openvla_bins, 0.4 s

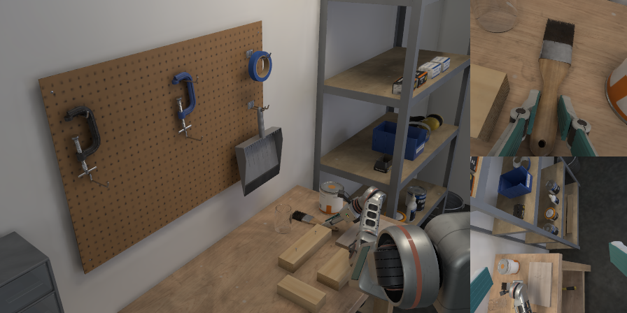R 947 -157 1413, -2 35 93, 83 52 -18, 144. L 398 288 1980, -54 47 70, 59 -38 71, 26. Camera 1176, -4 -90 -44

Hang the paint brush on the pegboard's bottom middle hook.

128 128 128 128 128 128 255 126 88 108 128 128 128 0
